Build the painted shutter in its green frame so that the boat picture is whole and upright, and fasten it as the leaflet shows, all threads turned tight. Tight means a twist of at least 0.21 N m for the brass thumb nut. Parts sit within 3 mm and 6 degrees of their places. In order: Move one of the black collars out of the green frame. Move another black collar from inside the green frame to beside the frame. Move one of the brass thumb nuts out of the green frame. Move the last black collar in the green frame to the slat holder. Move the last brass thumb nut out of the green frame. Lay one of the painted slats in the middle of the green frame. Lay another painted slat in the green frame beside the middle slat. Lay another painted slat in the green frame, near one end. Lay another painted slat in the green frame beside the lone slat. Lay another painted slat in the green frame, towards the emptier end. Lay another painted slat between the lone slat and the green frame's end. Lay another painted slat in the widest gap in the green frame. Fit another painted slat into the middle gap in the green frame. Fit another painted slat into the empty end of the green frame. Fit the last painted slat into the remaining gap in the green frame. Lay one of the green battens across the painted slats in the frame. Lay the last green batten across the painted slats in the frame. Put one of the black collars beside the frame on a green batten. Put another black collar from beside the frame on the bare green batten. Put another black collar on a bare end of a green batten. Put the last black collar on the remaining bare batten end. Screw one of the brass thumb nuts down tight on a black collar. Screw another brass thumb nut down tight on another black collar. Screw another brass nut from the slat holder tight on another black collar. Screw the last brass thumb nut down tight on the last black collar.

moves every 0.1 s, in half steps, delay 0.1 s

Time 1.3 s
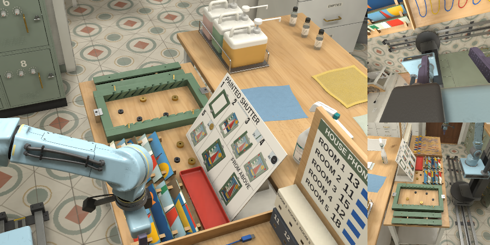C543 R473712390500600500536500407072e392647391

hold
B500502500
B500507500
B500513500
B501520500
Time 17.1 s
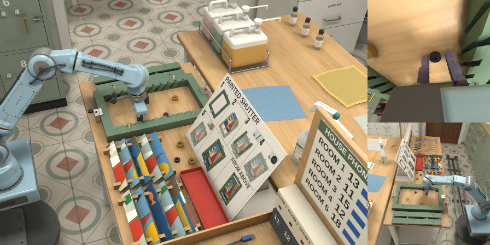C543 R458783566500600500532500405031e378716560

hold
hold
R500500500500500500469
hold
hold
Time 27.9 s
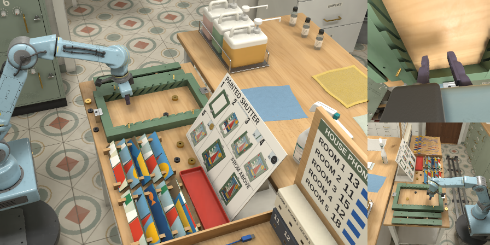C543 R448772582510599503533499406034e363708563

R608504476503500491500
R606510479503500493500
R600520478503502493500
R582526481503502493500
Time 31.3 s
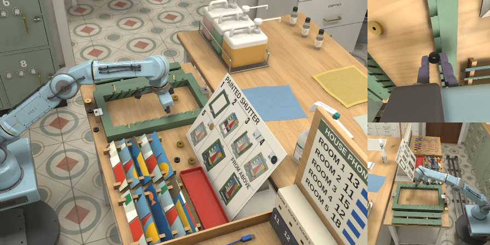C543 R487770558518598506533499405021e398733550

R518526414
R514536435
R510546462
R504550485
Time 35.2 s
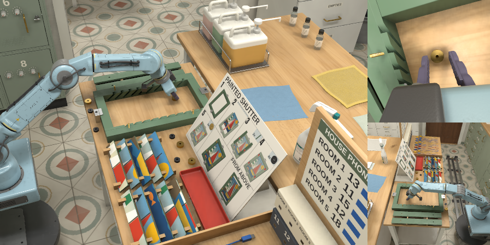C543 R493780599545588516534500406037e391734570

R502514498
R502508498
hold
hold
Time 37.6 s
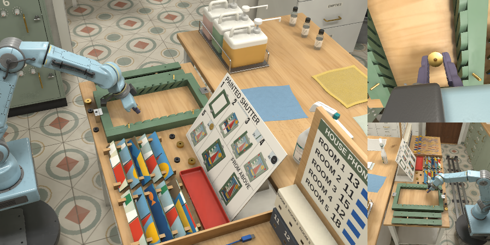C543 R452771563545588516534500406025e352699548

R422500432498502502500
R422500432
R422500432
R422500432500500500500
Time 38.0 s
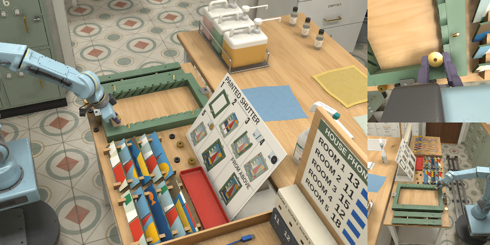C543 R435771548545588515533500406025e337693537

R427502437
R446520452
R469538471
R488548488
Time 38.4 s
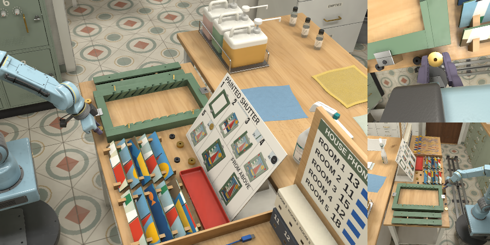C543 R423774538545588516533500406025e327692531

R495546497
R500532500
R500514500
R500504500
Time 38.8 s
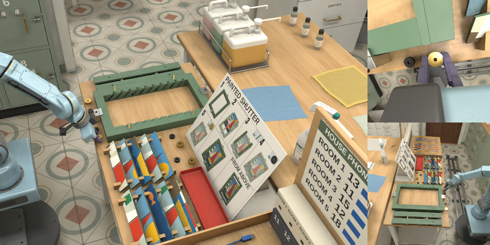C543 R422782537545588515533500406025e331692532

hold
hold
R500500500500500500532
hold
hold
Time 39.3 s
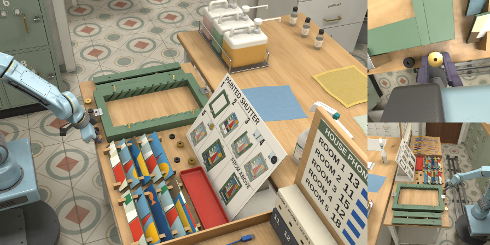C543 R422783537545588515533499406026e331692532

hold
hold
hold
R500496502
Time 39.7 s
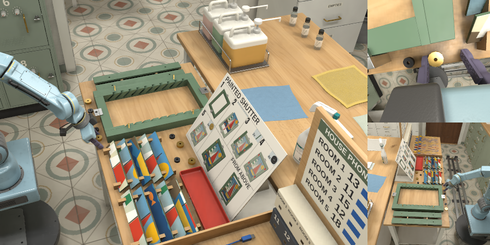C543 R422783537545588515533499406057e331692532

R501476504
R500456498500498500500
R509460468494486501500
R522476436488474502500
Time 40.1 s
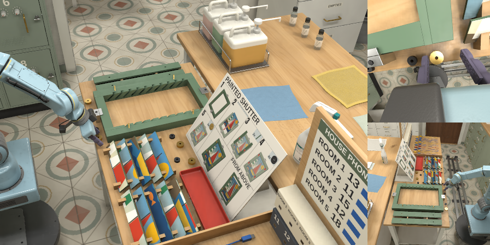C543 R422777536545588516535499406057e328692531

R528490421486468500500
R525494419486466498500
R527498419485466496500
R528500421485468496500
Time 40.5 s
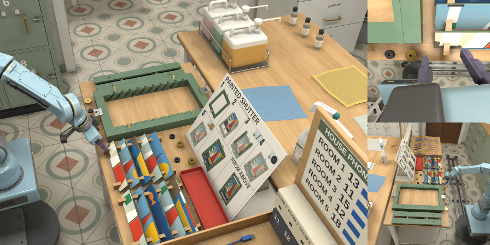C543 R428774519541590516557489418057e337693531

R526500421483468495500
R527500419483466495500
R526500421485466494500
R527500419485468494500
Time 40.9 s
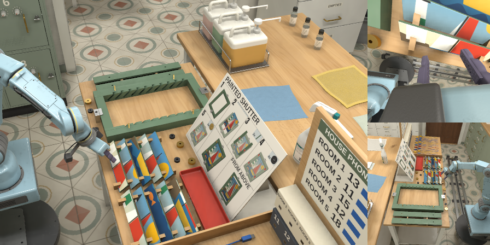C543 R434774501539591516575478437057e349696528

R526498421485468494500
R528500421483468497500
R527502419483468497500
R528500421485468494500e549526464
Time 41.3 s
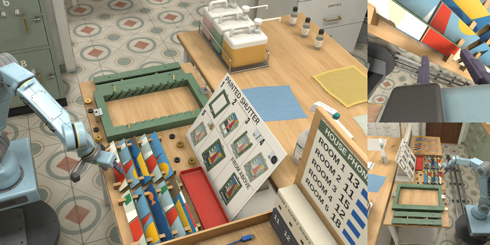C543 R440774483538591514587470460057e360701521

R527500419485466494500e546528460
R528500421485468494500e541530455
R526500421485468494500e536532447
R526502421483468495500e526532435
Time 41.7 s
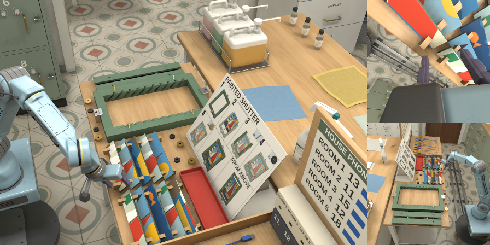C543 R445774465538591514592463487057e369707511

R527502419485468494500e515532420
R528504421485468494500e508536414
R523508431487472496500e501534417
R519512442491476495500e490534416
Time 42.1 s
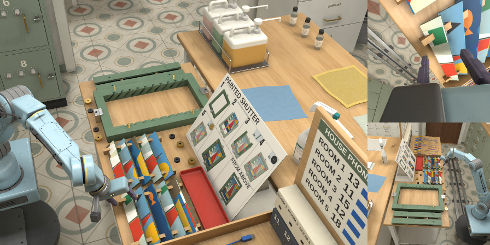C543 R451775450538592513591461512057e371713498

R516512451493480495500e485534421
R514514461495484495500e485534434
R510512476497490494500e489524455
R504506487e492512479
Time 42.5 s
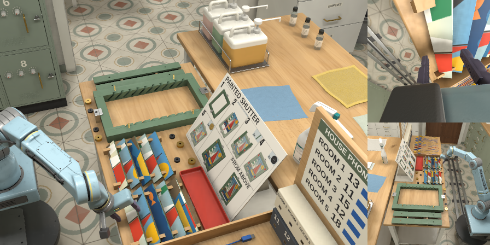C543 R454778439539591514587459528057e369721481

hold
hold
hold
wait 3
R509512503e503506493
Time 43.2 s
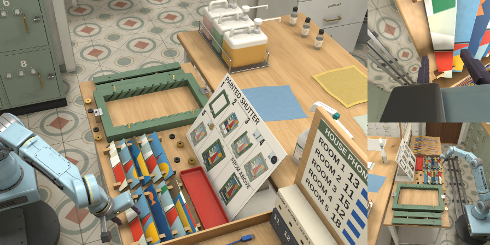C543 R455779437540591514586458530057e368722478

R517524505498498500500e504512487
R517524505e504514487
R511514504500500500500e502510489
R509508503e501508492
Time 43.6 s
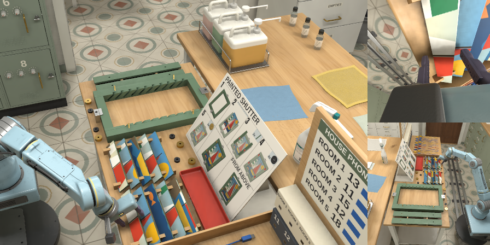C543 R458783438540591513585458531057e369725475

R507502503e501506494
R509500503
R511500504500500498500
R513500504504500489500e488502486
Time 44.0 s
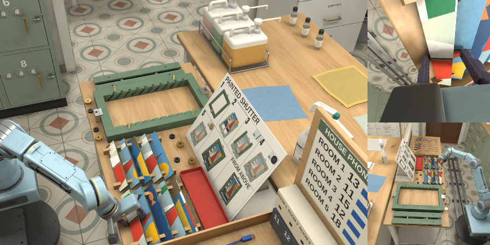C543 R460783439540591514585458531057e370726475

R513500504507500479500e469502471
R511500502508500476500e464504465
R511498506509500478500e469508469
R509500503e480506479
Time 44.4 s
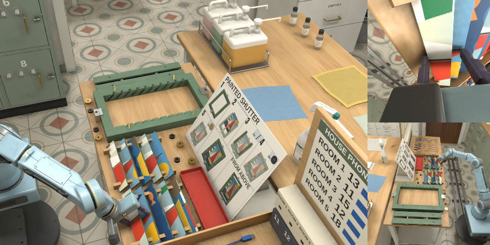C543 R462783440552583518578445528057e363727468

R504500501501500496500e495502493
R502500500
hold
hold
